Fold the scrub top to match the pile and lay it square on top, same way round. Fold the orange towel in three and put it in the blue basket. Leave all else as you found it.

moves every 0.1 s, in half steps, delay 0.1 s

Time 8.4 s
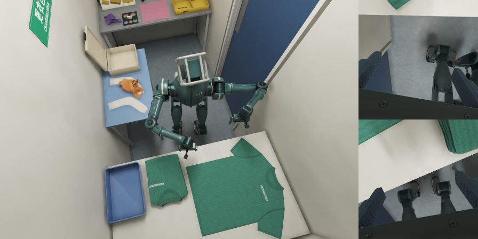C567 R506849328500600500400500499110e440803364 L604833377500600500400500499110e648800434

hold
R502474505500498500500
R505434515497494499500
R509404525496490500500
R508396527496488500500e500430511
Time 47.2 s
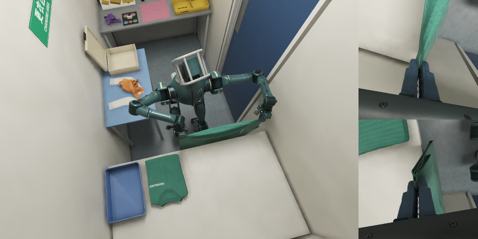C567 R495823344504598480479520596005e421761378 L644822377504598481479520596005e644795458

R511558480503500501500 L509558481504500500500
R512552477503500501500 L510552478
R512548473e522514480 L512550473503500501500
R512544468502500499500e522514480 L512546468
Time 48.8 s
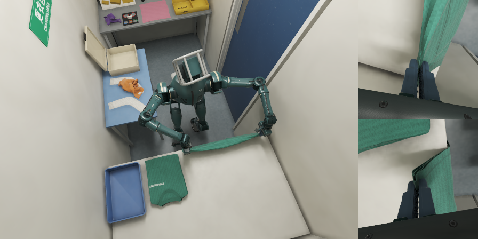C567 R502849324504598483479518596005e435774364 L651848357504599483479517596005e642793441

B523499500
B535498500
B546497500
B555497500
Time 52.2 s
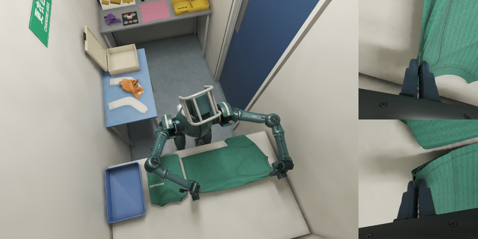C567 R515856248503599486478514597005e450780291 L664855281503599485478516596005e651794363

R510538463505500502500 L510538463503500501500
R511538465 L509538465
R509536465503500501500 L509536465
R508536464503500501500 L510534463
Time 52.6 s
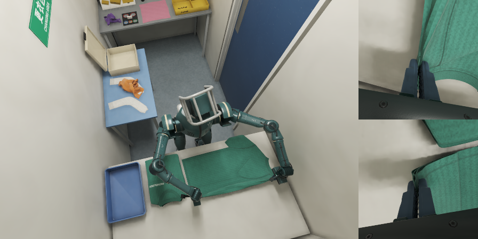C567 R517864240502599490478511597005e457787287 L666863274503599486478514597005e648797353

R510536463504500500500 L510536463
R510536463 L510536463
R509536461503500501500 L512534462
R508532464503500501500 L511532465
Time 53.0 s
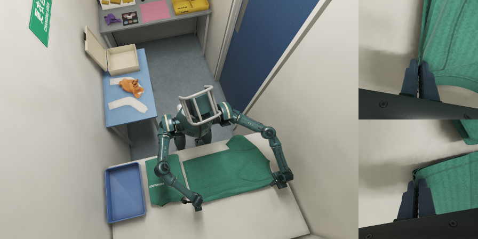C567 R519871233502600492478508597005e464795285 L668870266503599486479514597005e643802343

R506522478 L506522478
hold
hold
hold
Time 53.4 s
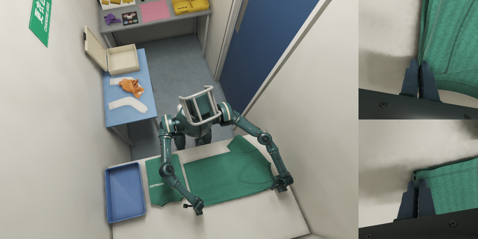C567 R520876228501600493478507597005e470800284 L669874261503599486479514597005e638807336

R499500498
hold
L500500500
hold
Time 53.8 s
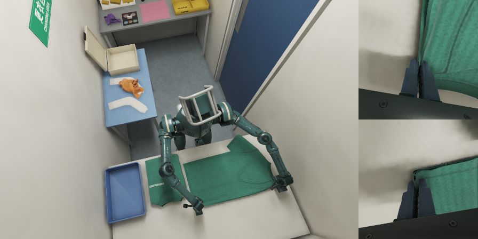C567 R520876228501600493478507597005e470800284 L669874261503599486479514597005e638807337

hold
R500500500500500500514 L499500498502500499513
R501500497500500500528 L501498497502500499527
R502498495 L502498495
R503498492500500500532 L503498492500500500540
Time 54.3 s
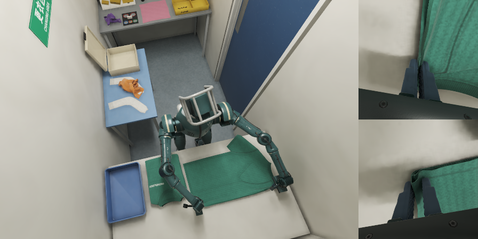C567 R520876227501600493478507597019e470800284 L669874261503599487479514597005e638807336

R502496490 L502498490500500500540
R501496488500500500528 L501496488500500500540
R502496490 L502496490500500500540
R503492492 L500494491500500500536
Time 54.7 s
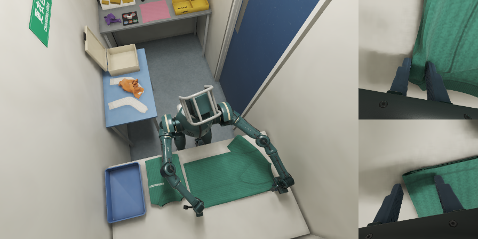C567 R521875225501600493478507597055e472801284 L670873258503599486479514597028e635809333

R501482497 L500482496
R499466503 L499466503
R497444512 L499442512e522454525
R497430517 L497430519
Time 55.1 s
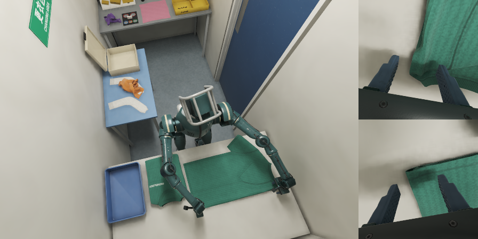C567 R521870225501600493478507597060e472800284 L670869258503599486479514597060e634807332

R497450512 L498450514
R498482505 L499482507
hold
hold
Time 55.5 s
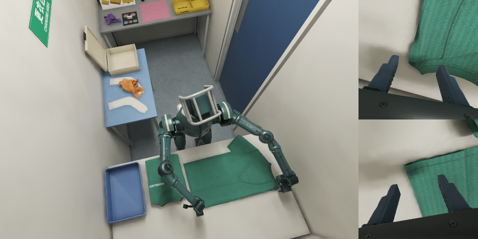C567 R520862227501600493478507597060e469793285 L669860261503599486479514597060e638800337

hold
hold
R501502502
hold
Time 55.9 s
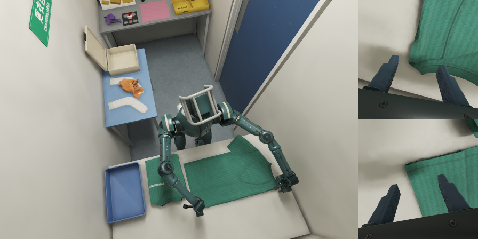C567 R520862227501600493478507597060e469793285 L669860261503599486479514597060e638800337

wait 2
R500498500 L500498500
R500488500e503486501 L500488500e497488499
R500476500e503472501 L500476500e497476499
R500464500e503462501 L500462500e499466498
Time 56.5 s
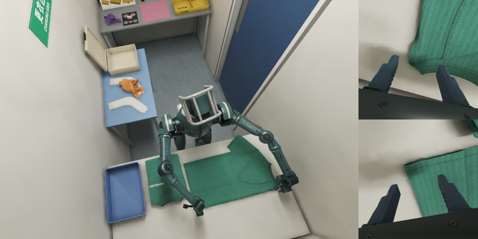C567 R520861227501600493478507597060e469792285 L669860261503599487479514597060e638799337

R500454500e500460500 L500454500e500460500
R500452500e500458500 L500454500e500458500
R500460500e500462500 L500460500e500460500
R500464500e500464500 L500464500e500464500
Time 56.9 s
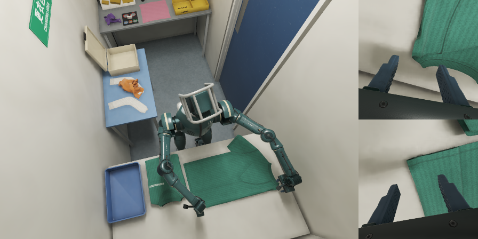C567 R520852227502600493478507597060e469784285 L669851261503599486479514597060e638791337

R500464500e500464500 L500464500e502462499
R500460500e500460500 L500460500e500462500
R500462500e500462500 L500460500e500462500
R500462500e500462500 L500462500e499462498
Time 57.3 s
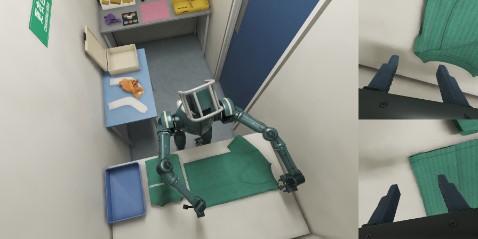C567 R520844228501600493478507597060e469776285 L669843261503599486479514597060e638783337

R500464500e500464500 L500464500e499464498
R500466500e500464500 L500466500e500466500
R500464500e500464500 L500464500e500464500
R500464500e500464500 L500466500e500464500
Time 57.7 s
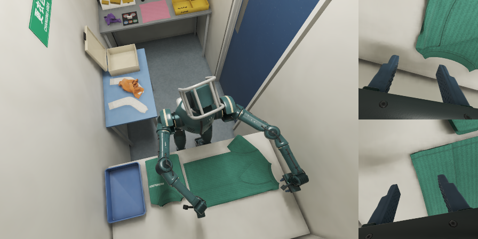C567 R520837227501600493478507597060e469768285 L669835260503599486479514597060e638776337

R500466500e500464500 L500464500e500464500
R500466500e500464500 L500466500e500464500
R500462500e500462500 L500462500e500462500
R500462500e500462500 L500462500e500462500
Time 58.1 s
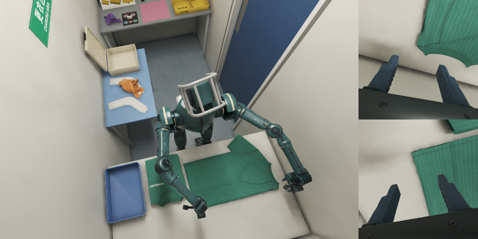C567 R520829227501600493478507597060e469761285 L669827261503599486479514597060e638768337

R500462500e500462500 L500462500e500462500
R500466500e500464500 L500466500e500464500
R500472500e499468498 L500474500e500468500
R500486500e501478497 L500486500e499478498
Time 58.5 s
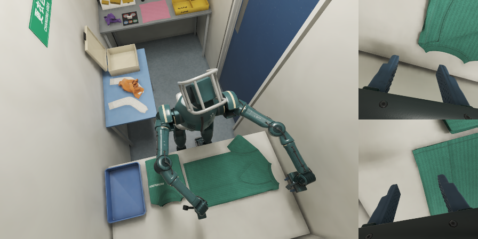C567 R520821227501600493478507597060e469753285 L669820260503599486479514597060e638760337

R500496500
hold
hold
hold
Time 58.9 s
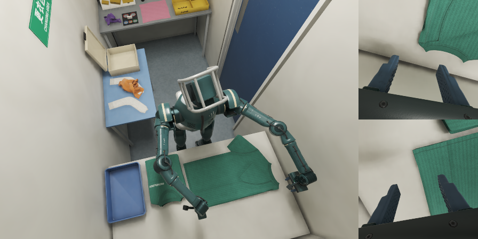C567 R520820228501600493478507597060e469750285 L669818260503599486479514597060e638757336

R501496506 L501496506
R502490534503500497500 L495490533503500497500
R502484565504500494500 L490484561507500495500
R504478583505500491500 L485480579508498492500
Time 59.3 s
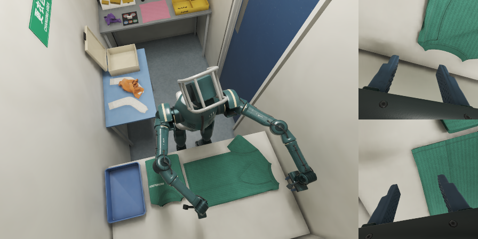C567 R521819230502600494478506597060e467749285 L669818263504599487479513597060e640756340

R503478586505500491500 L484482582508498492500
R504480583507500490500 L483484580510500493500
R506480583507500490500 L485482581510500493500
R505478585507500490500e460472518 L485480581509500491500
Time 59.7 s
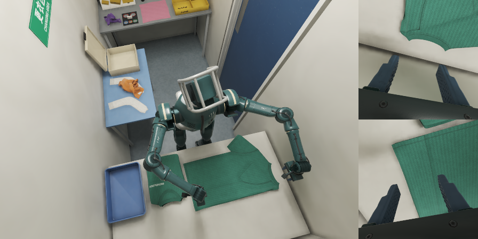C567 R521815247508600497479505598060e455742288 L666814279510599493479509597060e649751357

R505480585505498491500 L485480581509500491500
R503480586505498491500 L485482581510500493500
R504480583507500490500 L485482581510498493500
R504480583508500492500 L485482581510498493500
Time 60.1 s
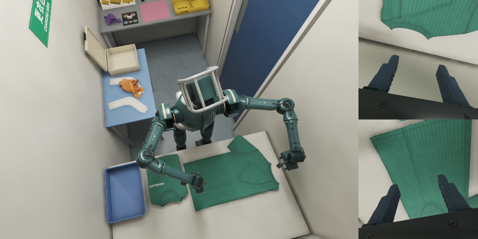C567 R523811265515599500478503598060e446737292 L663810296516599499479505598060e653751372

R504482579506500493500 L485482574508500494500
R503488551505500496500 L491490548507500495500
L497496519
hold
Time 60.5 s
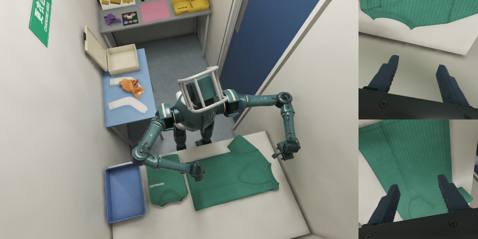C567 R523807280520598504479500598060e441735294 L660807311520598503478501598060e655755383

hold
R488520516499500503497 L475518528500500504500
R473538534499500507495e491496504 L450536555499500507497
R466550541498500510500 L440548566498500510500
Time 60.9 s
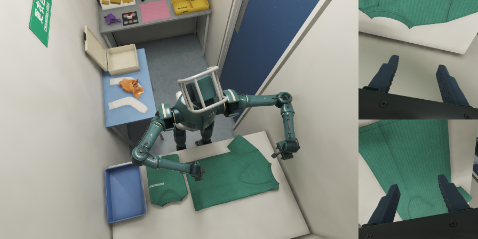C567 R523809281520598505479500598060e441735294 L658808312520598504478500598060e655756385

R468552536498500510497 L441550563499500512500
R469558533498500510500 L443554560499500512500
R472558530498500510500 L446554557498500510497
R474560529498500510500 L447558554498500510500
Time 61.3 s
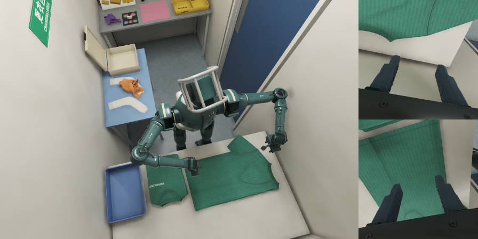C567 R516820289513599503479500598052e440736294 L646819326513599503478500598057e655765398

R475562528498500510495 L451560552498500510500
R476566524498500510500e512534484 L454562549498500510500
R477566521497500508497e505546482 L457564547500500511496e487510541
R478568519497500508500e503560481 L458566545500500511500e491496530
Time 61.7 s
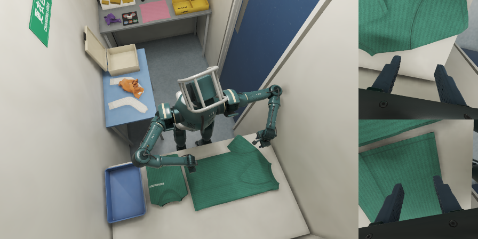C567 R510833295506600501479500598047e442740292 L636832336506600501478501598054e652771408

R480568515499500507500e506560484 L461568541498500510500e490492526
R483572512499500507500e507560486 L464570538e493490514
R487574510e500568489 L468572536e502484499
R487578510e493578494 L471576533501500502500e510480478
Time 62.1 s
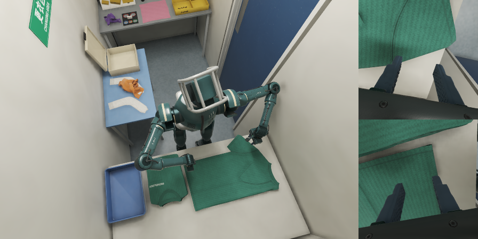C567 R506847299501600500479500598044e443752288 L628846345501600500478500598050e651770414

R486582508e487582499 L473580532e514482463
R489586505e495576502 L475586528e517494453
R491582504e498570505 L476582526e515506450
R495552502e498546505 L487552515e509506465
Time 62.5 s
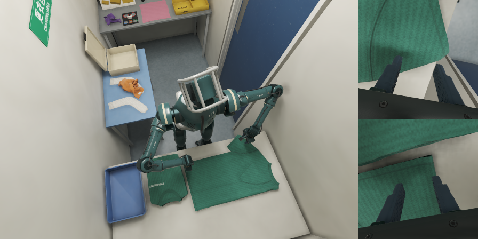C567 R504865300500600500479500598044e442769288 L622863352500600500478500598050e653767406

R498518501 Le504502489
hold
L501500502
L500500500
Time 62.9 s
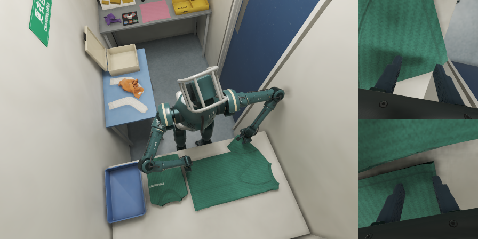C567 R503871301500600500478500598044e441775288 L621870354500600500478500598050e654768402

hold
R500504500 L500504500
R500512500 L502512499
R500520500 L503520501
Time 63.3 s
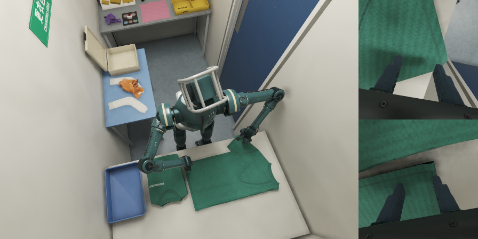C567 R503872301500600500478500598044e441775288 L621870354500600500478500598050e654768402

R500522500 L501522502
R498522501 L501522502
R498520501 L501522502
R500520500e496524506 L501522502
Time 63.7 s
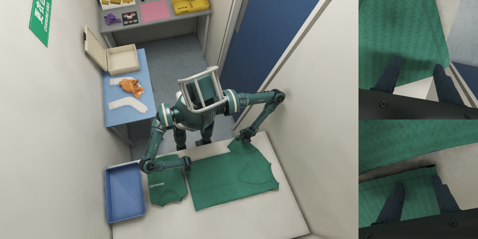C567 R503876301500600500478500598044e442777289 L621875354500600500478500598050e655769398

R500520500e495530509 L501522502
R499516498e492522508 L500516500e499510494
R499508498
hold
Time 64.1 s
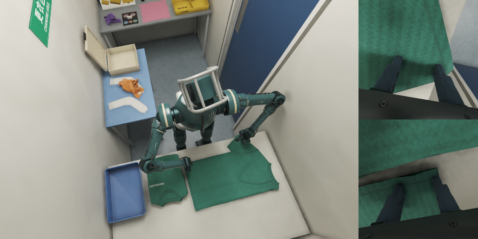C567 R503880301500600500478500598044e442782290 L621879354500600500478500598050e655771395

L501498497498500501500
hold
L500500500
R500502500 L500502500
R500504500 L500504500
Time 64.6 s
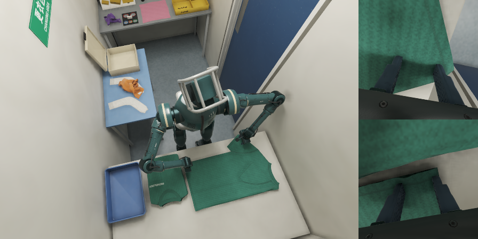C567 R503880301500600500478500598044e441782290 L621879354500600500478500598050e655771396

L500506500
R500504500
hold
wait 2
R500504500500500500493 L500504500500500500492
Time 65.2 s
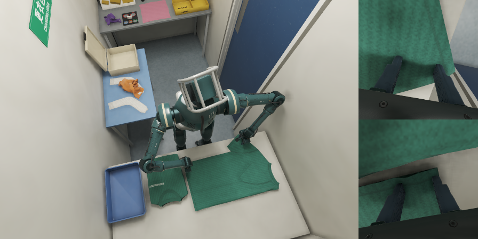C567 R503880301500600500478500598044e441782290 L621879354500600500478500598050e655771395

R499504498 L501506497
R500504496500500500493 L500504496502500499490
R500504496 L501504493
R502504495501500502496 L501506493500500500495
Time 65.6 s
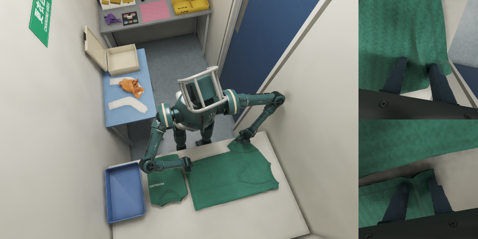C567 R503880300500600500478500598032e441782290 L621879353500600500478500598036e655771395

R501504493 L503504492
R501504493500500500494 L503504492501500502493
R501504493 L503506492
R501504493502500499495 L501504493500500500494
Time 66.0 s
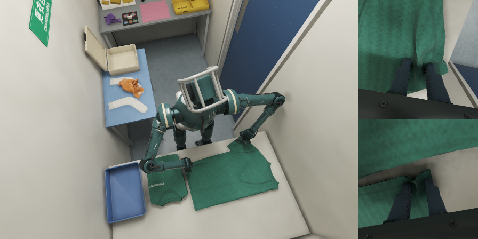C567 R503880299500600500478500598023e442782290 L621879352499600500478500598024e655772394

R501504493 L503506492
R501504493500500500495 L503506492502500499494
R501504493 L503504492
R501504493500500500493 L503506492500500500494
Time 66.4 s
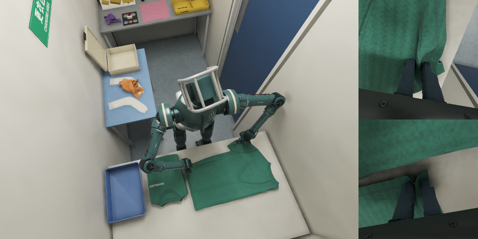C567 R504880298500600500478500598014e442782290 L622879350500600500478500598012e655772393

R500504491500502500493 L502506490500500500494
R502504490 L503506492
R501504493
R500504496
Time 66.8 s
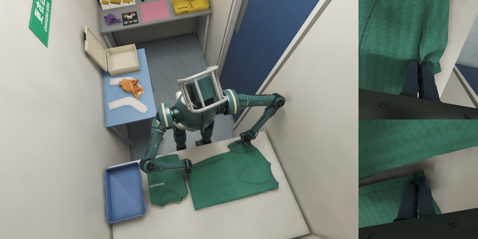C567 R504880296501600500479500598005e442782290 L622879349500600500478500598004e655772392

hold
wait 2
R499496498 L502480495
R499486498 L504456489
R501480497 L503444488
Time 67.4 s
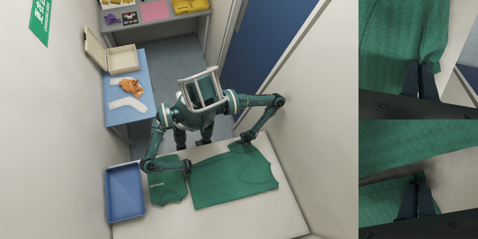C567 R504879296500600500479500598005e442782290 L622878348500600500478500598004e655772392

R500480496 L504444485
R501480493 L506446478
R503482492 L507450471
R503484492 L509454465
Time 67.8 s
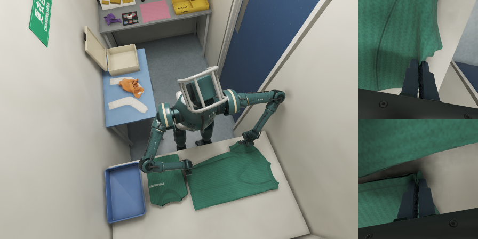C567 R504875295501600500479500598005e441779289 L623866345500600500478500598004e655769398

R502484490 L509456461
R501484488 L509460457
R503486488 L510464454
R502488486 L511468451
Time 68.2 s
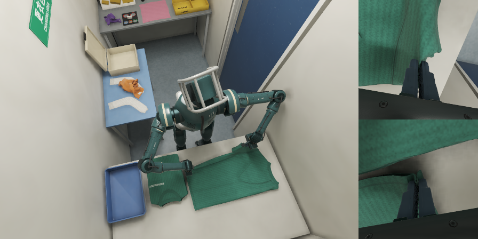C567 R505872293500600500479500598005e440777289 L625857337500600500478500598004e655768397

R502490486 L512472449
R502490486 L513476446
R502492486 L513478444
R504492485 L513482444
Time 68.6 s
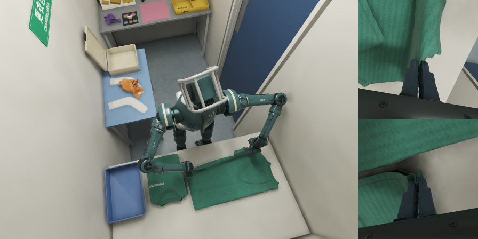C567 R505870290501600500479500598005e440776289 L627851327500600500478500598004e656769391

R504494485 L513488444
R504494485 L512494442e500496450
R502496486 L514498442
R502498484 L514500442
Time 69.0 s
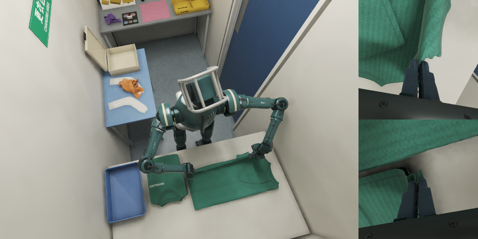C567 R506868287500600500479500598005e441775289 L630848315500600501478499598004e656769381

R503500483 L512504442
R504500485 L514508442
R504500485 L514510443
R502502486e507494497 L513516444
